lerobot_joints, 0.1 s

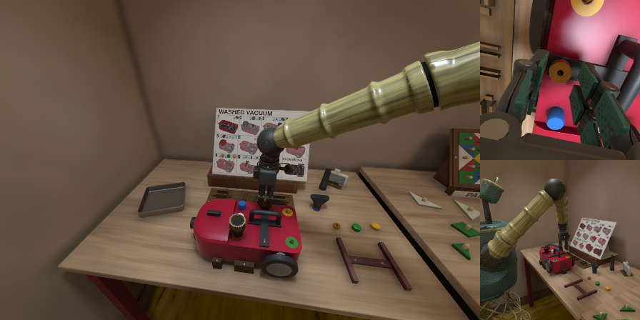R joints 135 11 52 110 -50 -56 154, 609 93 174, 1 0 -100, -99 -13 -1, 38. Torso joints 590. Base. Camera 135 30 625, 81 28 -52, 33 -94 0
{"j1.pos": 135.1, "j2.pos": 10.6, "j3.pos": 52.0, "j4.pos": 110.5, "j5.pos": -50.5, "j6.pos": -56.2, "j7.pos": 154.4, "grip.pos": 34, "t1.pos": 589.5, "forward.pos": 0.0, "left.pos": 0.0, "turn_left.pos": 0.0}

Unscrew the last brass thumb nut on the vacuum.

{"j1.pos": 134.1, "j2.pos": 10.6, "j3.pos": 52.1, "j4.pos": 110.8, "j5.pos": -51.8, "j6.pos": -55.8, "j7.pos": 150.4, "grip.pos": 34, "t1.pos": 589.5, "forward.pos": 0.1, "left.pos": 0.0, "turn_left.pos": 0.0}
